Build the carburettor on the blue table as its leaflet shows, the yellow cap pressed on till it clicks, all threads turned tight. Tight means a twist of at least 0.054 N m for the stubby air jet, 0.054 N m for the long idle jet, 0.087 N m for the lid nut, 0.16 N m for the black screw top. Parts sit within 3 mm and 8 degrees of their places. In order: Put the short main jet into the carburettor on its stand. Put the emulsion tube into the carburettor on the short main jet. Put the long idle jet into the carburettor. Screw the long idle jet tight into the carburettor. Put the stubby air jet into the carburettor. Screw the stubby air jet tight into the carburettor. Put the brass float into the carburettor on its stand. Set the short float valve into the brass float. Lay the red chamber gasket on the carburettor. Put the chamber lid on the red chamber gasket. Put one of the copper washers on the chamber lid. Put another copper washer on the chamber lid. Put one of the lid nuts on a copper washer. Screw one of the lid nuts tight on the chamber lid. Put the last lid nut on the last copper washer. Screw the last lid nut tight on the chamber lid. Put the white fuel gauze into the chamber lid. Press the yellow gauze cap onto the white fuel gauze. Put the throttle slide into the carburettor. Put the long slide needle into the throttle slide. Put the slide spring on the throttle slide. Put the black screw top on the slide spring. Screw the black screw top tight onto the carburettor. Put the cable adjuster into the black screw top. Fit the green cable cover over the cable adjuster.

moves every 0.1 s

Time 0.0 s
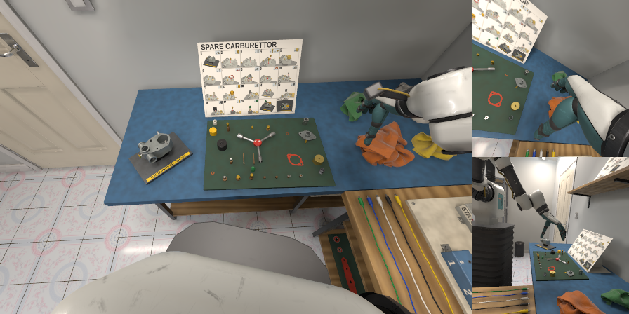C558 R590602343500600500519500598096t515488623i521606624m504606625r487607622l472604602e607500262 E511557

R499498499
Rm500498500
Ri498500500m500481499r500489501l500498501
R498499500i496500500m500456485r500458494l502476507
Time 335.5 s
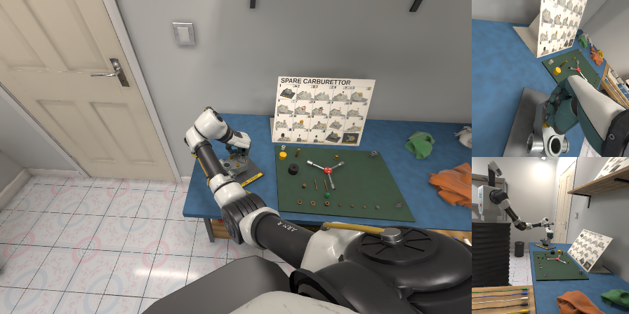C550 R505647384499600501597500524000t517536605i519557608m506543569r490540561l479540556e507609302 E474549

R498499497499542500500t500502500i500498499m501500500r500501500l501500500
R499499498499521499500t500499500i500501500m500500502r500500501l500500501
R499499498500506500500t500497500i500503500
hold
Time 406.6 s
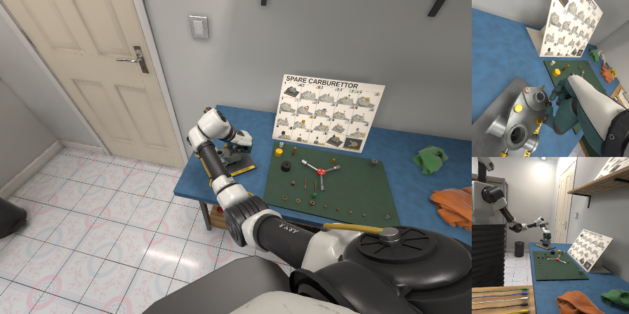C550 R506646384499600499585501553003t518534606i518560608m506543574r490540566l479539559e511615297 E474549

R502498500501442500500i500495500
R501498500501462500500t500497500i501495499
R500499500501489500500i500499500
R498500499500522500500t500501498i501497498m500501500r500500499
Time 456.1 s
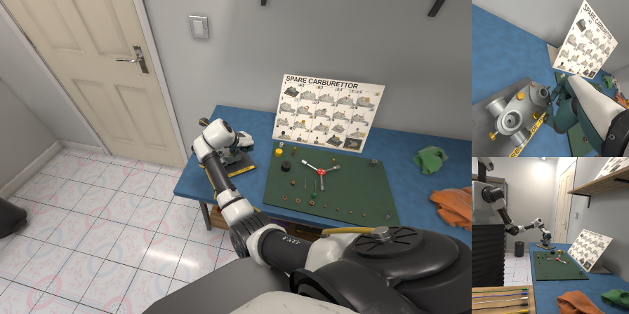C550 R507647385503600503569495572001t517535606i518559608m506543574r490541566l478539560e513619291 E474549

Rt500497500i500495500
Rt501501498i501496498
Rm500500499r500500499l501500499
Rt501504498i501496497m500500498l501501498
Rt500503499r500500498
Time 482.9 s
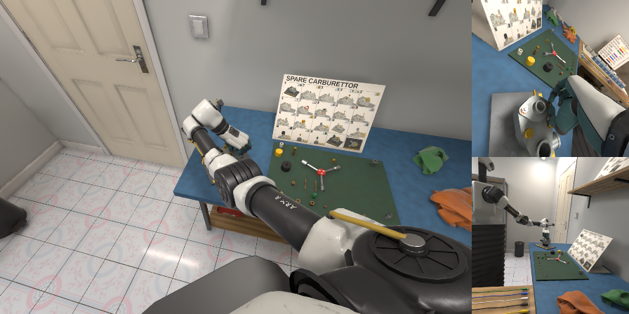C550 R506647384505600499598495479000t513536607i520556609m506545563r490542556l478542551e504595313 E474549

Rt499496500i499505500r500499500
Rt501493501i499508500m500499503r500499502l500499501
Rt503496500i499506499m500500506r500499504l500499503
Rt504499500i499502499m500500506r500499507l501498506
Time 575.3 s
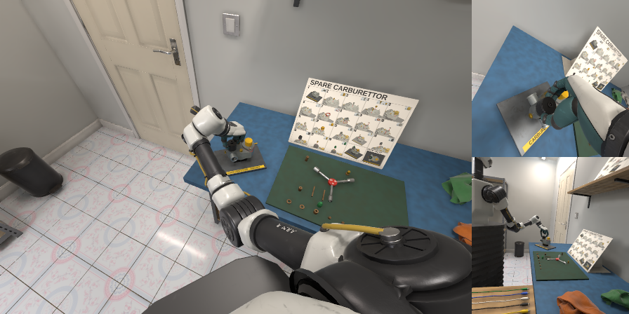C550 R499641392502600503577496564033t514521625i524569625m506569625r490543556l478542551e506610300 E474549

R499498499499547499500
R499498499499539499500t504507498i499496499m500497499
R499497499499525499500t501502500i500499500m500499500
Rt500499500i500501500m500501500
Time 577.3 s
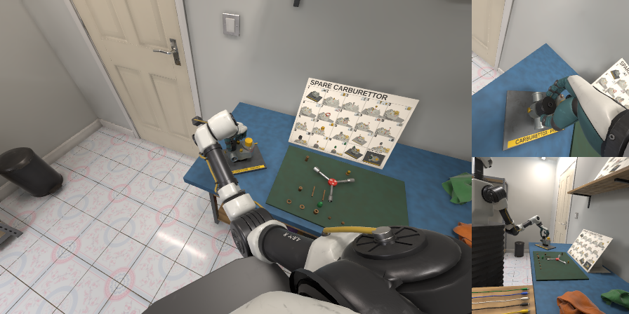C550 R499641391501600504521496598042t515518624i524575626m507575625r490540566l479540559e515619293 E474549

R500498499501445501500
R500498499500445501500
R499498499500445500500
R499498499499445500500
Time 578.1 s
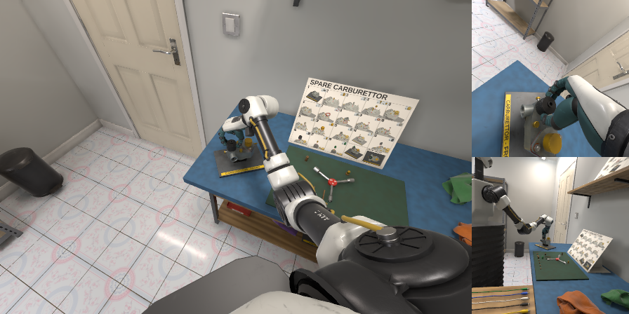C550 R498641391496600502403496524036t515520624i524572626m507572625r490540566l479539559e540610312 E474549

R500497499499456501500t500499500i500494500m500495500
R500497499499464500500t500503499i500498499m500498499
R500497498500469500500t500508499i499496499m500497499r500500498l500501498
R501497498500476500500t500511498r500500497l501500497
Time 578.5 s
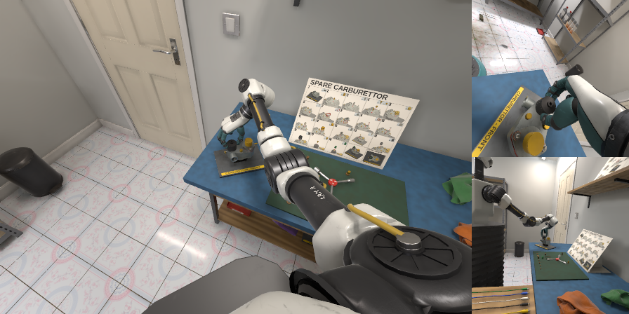C550 R498641391496600498405495470035t516520624i524571626m507570625r490540566l478539559e532594324 E474549

R500497497i499495499m500496499l501501497
R500497497500502500500r500500497l501501497
R500498498500515500500i500494499r500500497
R500497498500524500500l500500498
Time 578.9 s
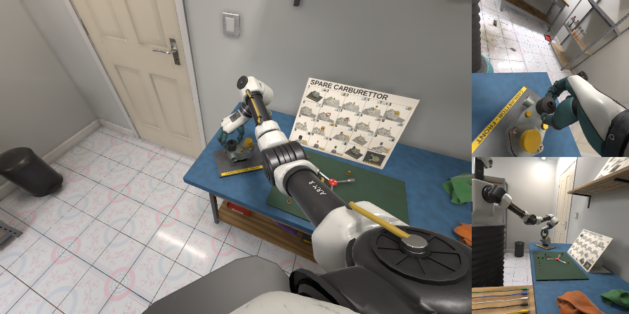C550 R498641391495600498405495468034t514522624i524571626m507570626r490540562l479540555e532593324 E474549

R500497498500530500500t501508499r500500497l500500498
R500498498500537500500
R500498498500544500500t503508499i499495499r500501497l500501498
R500498498500550500500
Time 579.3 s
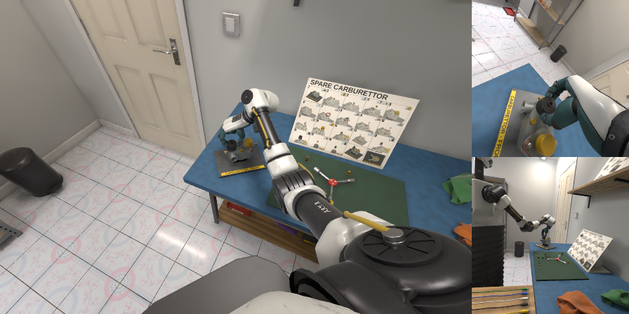C550 R498641391496600501402496518033t514522624i524571626m507571626r490541559l479540553e540609313 E474549

R499498498500553500500
R499498498500554500500r499501498l500501499
R499498498501554500500
R499498498501554499500
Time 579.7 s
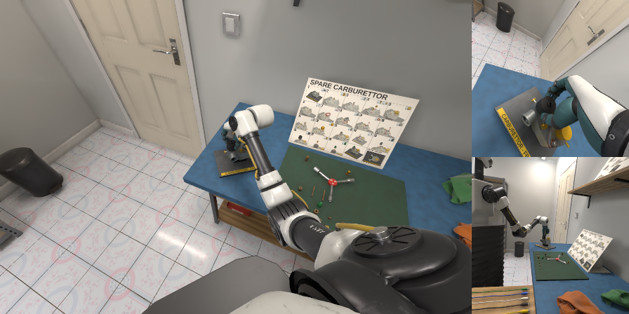C550 R498641391496600503440495580034t514522624i524571626m507571626r490542556l478542551e535620299 E474549

R498498498500554499500
R498498499500555499500
R498498499500556499500
R498498499500557499500
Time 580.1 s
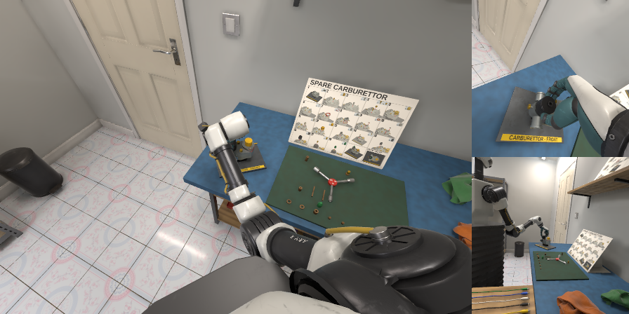C550 R499641391499600505513495599034t515521624i524570626m507570626r490542556l478542551e517620292 E474549

R498498499500556499500
R498498499499556499500
R498498500499555499500
R498498500499552498500
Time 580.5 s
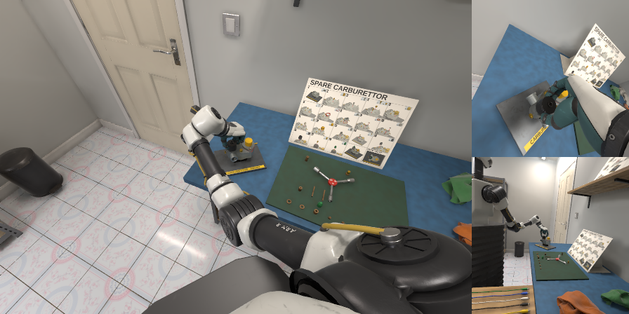C550 R499641391502600503579496561034t514521624i524570626m507570625r490542556l478542551e506610301 E474549

R499498500499546499500
R499497499499537499500t503506499i499497499m500497499r500501500
R500497499499521499500t501501500i500499500m500499500r500501500
R499497498499508499500t501498500i500502500m500501500r500499500
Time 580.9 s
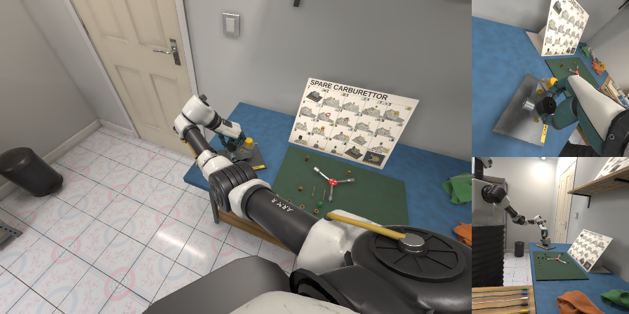C550 R499641391505600501599495515034t513521624i524570625m507570625r490542556l478542551e501594312 E474549

Rt501496500i500504500m500504500r500499500
R499498498i500505500m500504500
Rt500498500i500503500
Ri500502500m500502500r500499504l501498502
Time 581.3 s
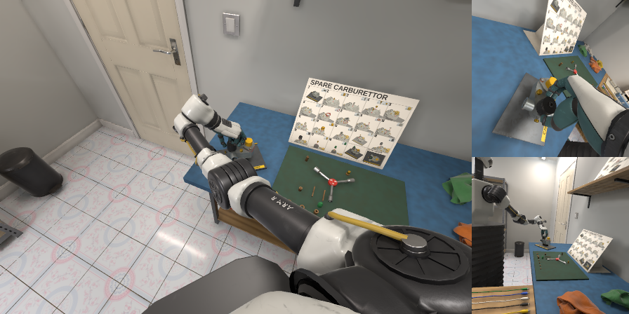C550 R499641391505600501599495513042t514517624i524574625m507574626r490541556l478542551e501593313 E474549

R500498498500499500500t501501500l500499503
R500498498500489500500r500499507l501498506
R499498498500474500500l500499504
R499499498500461500500r500500504l500500503
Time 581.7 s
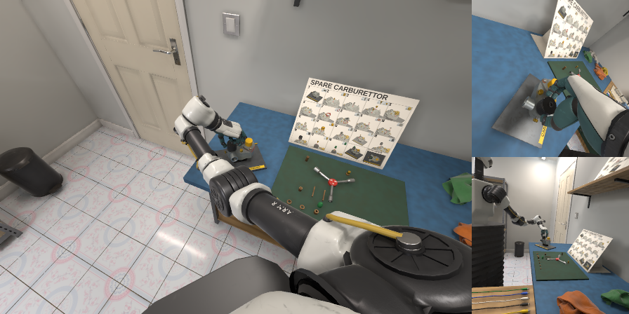C550 R498641391505600501595495529042t515518624i524575625m507575626r490540563l479540557e502599308 E474549

R500498498501453500500r500500502l500500502
R501498498501448500500r500500502
R501498498501445500500
R501498499501445500500l500500501
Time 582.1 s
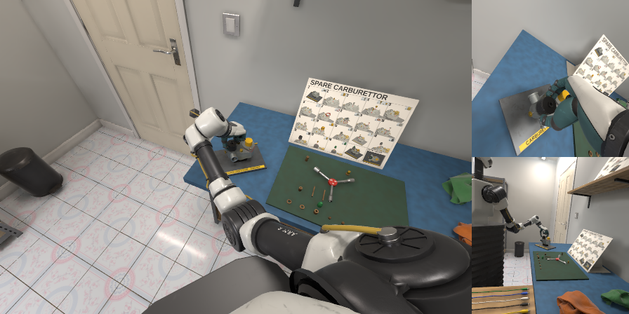C550 R499641391502600504554496584042t515518624i524575625m507576626r490540566l478540559e510615295 E474549

R500498499500444500500
R500498499500444500500
R500498499501444500500
R500498499501446500500
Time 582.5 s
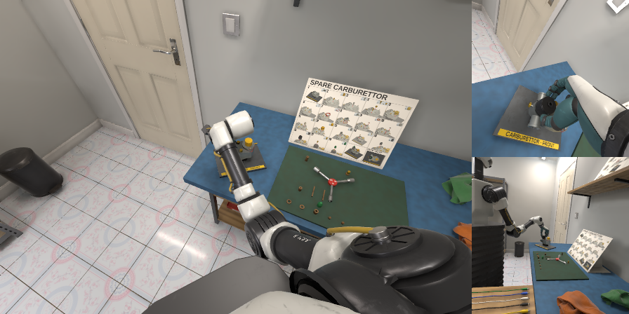C550 R499641391500600505478495597042t515518624i524575625m507576626r490540566l478540559e525621294 E474549

R499498499500446501500
R499498499499446501500
R500498499499444501500
R500498499499444501500t500505500i500495500m500494500
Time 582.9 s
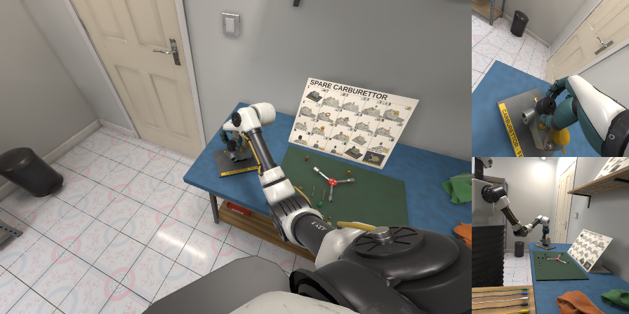C550 R498641391497600503417496555042t515518624i524575625m507576626r490540566l478540559e539616304 E474549

R500497499499447501500
R499497499499452501500t500505500i500495500m500494500
R499497499499458501500t500499500i500495500m500499500
R499497499500465500500t500503499i500498499m500498499
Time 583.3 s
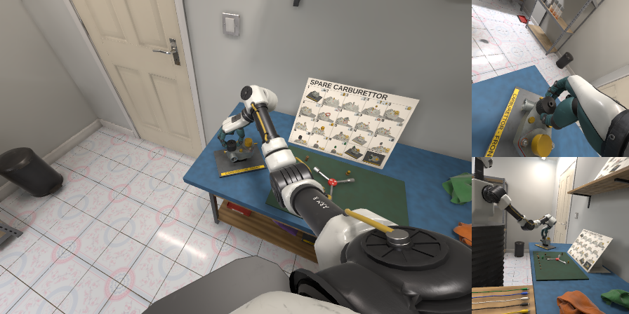C550 R498641391495600499401495490035t516520625i524571626m507571626r490540566l478540559e536601319 E474549

R500497499500470500500t500508498i499497499m500496498r500500498l501500499
R500497498500478500500i499498499m500497499r500500497l501500497
R500496498500488500500t499507499
R500497498500503500500t499506499r500500497
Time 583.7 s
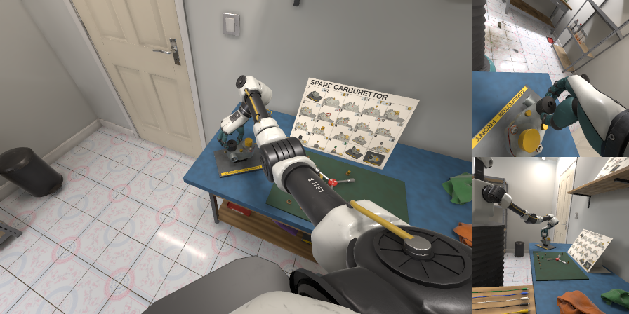C550 R498641391495600498409495460034t516521624i524571625m507570625r490540563l479540557e530589327 E474549

R500497498500517500500r500500497l500500498
R500497497501525500500l500500498
R500497498501531500500
R500498498500539500500r500501498l500501498
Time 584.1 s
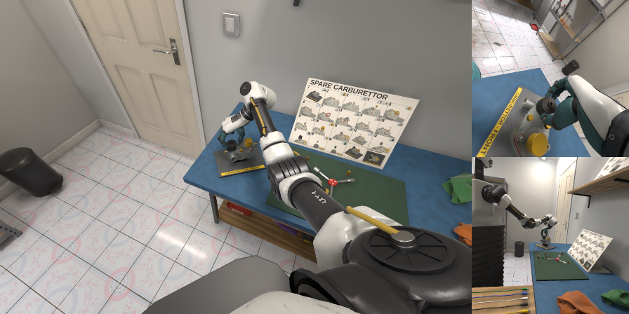C550 R498641391495600500401495489034t514521624i524571625m507571626r490540561l479540555e536602319 E474549

R499498498500546500500
R499498498500551500500
R499498498500555500500i500497500m499496499r500501499
R499498498500555501500t502507499i500496499m499495498
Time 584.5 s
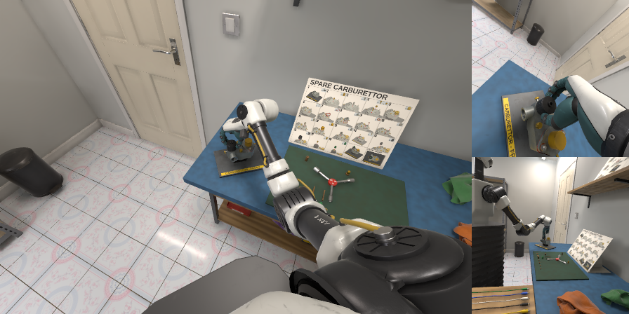C550 R498641391496600502417496555034t514521624i524571625m507571626r490541559l478541553e539616305 E474549

R499498498500554500500t502508499r500501499l500501499
R499498499500554500500r500501498l500501498
R499498499500554499500
R499498498500554499500
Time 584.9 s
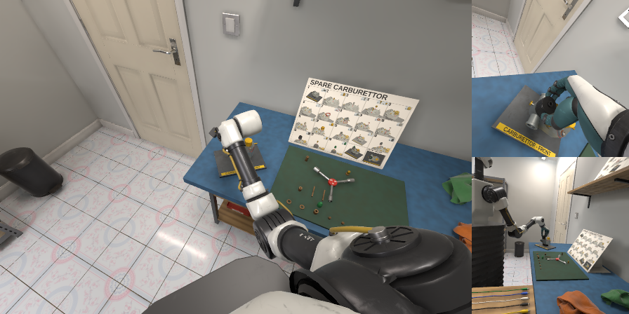C550 R498641391498600505478495597033t514521624i524570625m506570625r490542557l478542552e525622293 E474549

R498498499500556498500r499501499
R498498499499557498500
R498498499499557499500
R499498499500556499500
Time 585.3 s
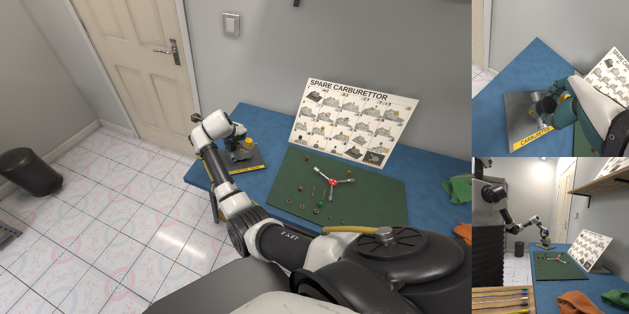C550 R499641391501600504554496584033t514521624i524570625m506570625r489543556l478542551e510615295 E474549

R499498499500554499500
R499498499499550499500
R499498499499544499500t503509499i499496500
R499497499499534499500t502505500i499498500m500498500
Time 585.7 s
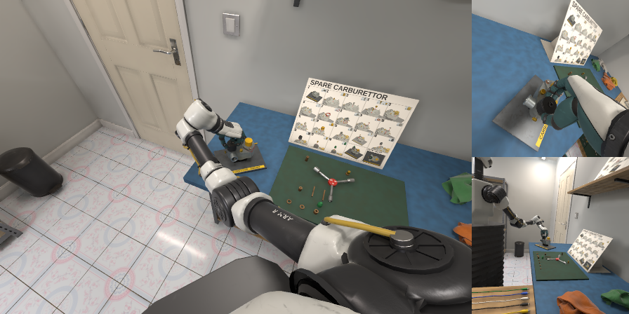C550 R498641391504600503595495530033t513522624i524570625m506570625r489543556l478542551e502600308 E474549

R500497498499519499500t501500500i500499500m500499500
Rt500498500i500502500m500502500
R500498498t500497500i500504500m500503500
hold
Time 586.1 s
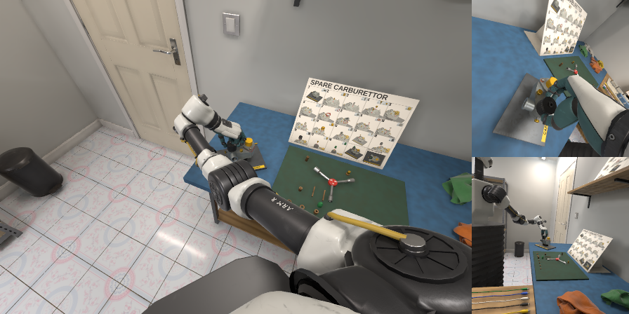C550 R499641391505600501599495514037t513519624i524572625m506572625r489543556l478542551e501594312 E474549

Ri500502500
Rt501499500i500501500m500502500r500499504l500500502
R499498498500499500500l501498505
R499498499500487500500t501500500i500501500r501497505l500499503
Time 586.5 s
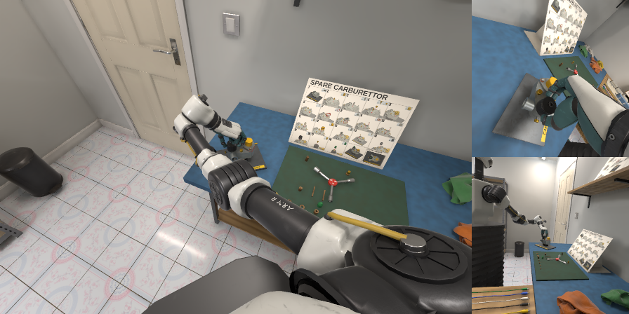C550 R499641391505600501599495514041t514518624i524574625m506575625r490542559l478541553e501594312 E474549

R499498498500472500500t501500500r501497504l501498505
R500499497500459500500r500498504
R500498497500451500500m501500500r500500502
R501498498500447500500r500500502l500500502
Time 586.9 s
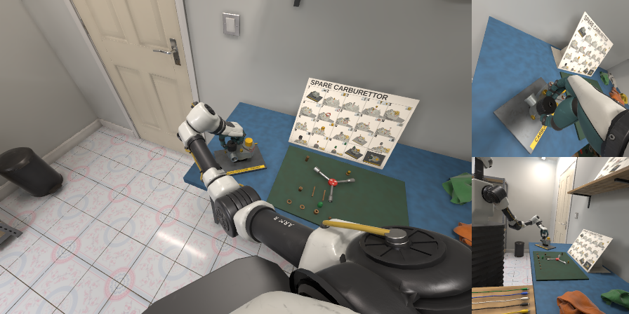C550 R498641391503600502579496561042t515518624i524575625m506575625r490539564l479539558e505609300 E474549

R501498499501445500500r500501501
R501498499501444500500r500501501
R500498499501444500500r500501501
R500498499501444500500
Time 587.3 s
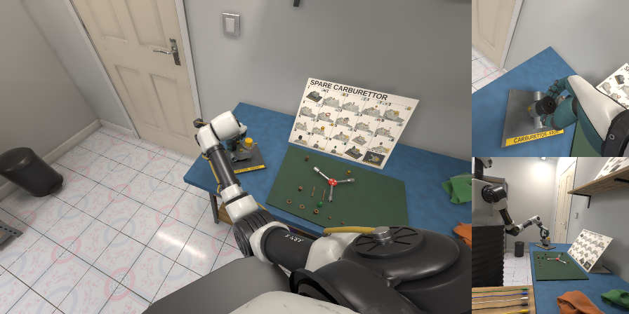C550 R499641391501600504513495599042t515518624i524575625m507575625r490540565l478539559e517620292 E474549

R499498499500445500500
R499498499500446501500
R499498499500445501500
R500498499500445501500
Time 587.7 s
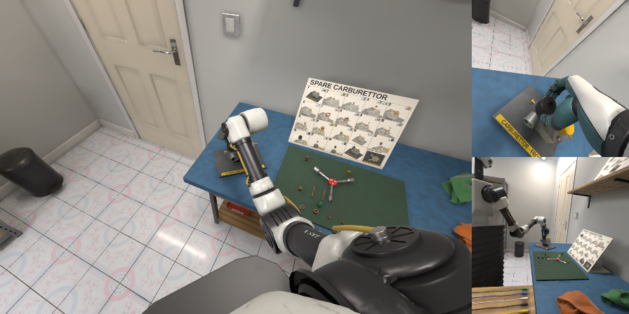C550 R498641391498600504441495580042t515518624i524575625m507575625r490540566l478539559e534620298 E474549

R500498499499445501500
R500498499499446501500t500505500i500495500m500495500
R499497499499448501500
R499497499499452501500t500505500i500495500m500495500
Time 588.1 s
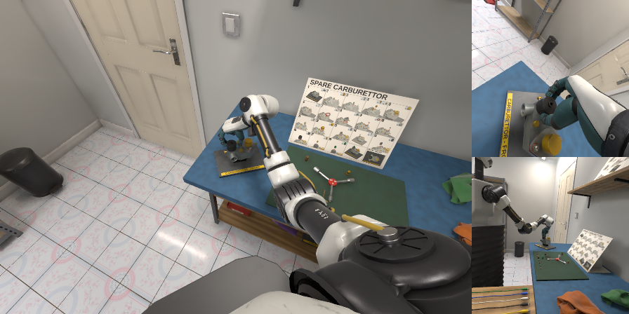C550 R498642391496600502402496518036t515520625i524572625m507572625r490540566l478539559e539609313 E474549

R499497499499459501500t500499500i500495500m500499500
R499497499499467500500t500502500i500499500m500499500
R500497499500472500500t499507499i499498500m500497499r500500499l500500499
R500497498500479500500t500512498i499497499m499495499r500500497l501500497
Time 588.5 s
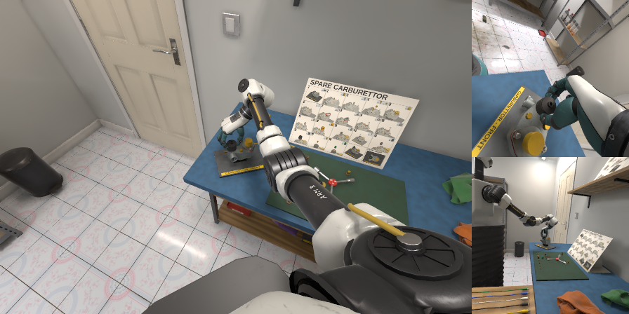C550 R498642391495600498405495468035t516520625i524571626m507571626r490540566l478539559e532593325 E474549

Rt499509498m500496499
R500497498500504500500t499509498i500494499m500495499r500500497
R500497498500518500500r500500497l500500498
R500497498500526500500t499510498l500500498
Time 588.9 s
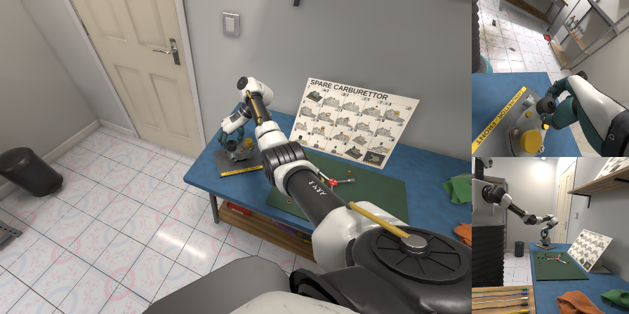C550 R498641391495600498405495469034t515521624i524570626m507570626r490540562l479539556e532594324 E474549

R500497498500532500500t501510498i499495499r500500497l500501498
R500497498500539500500r500500497l501501498
R499498498500546500500l500501498
R499498498500552500500m499494498r500501498l500501498
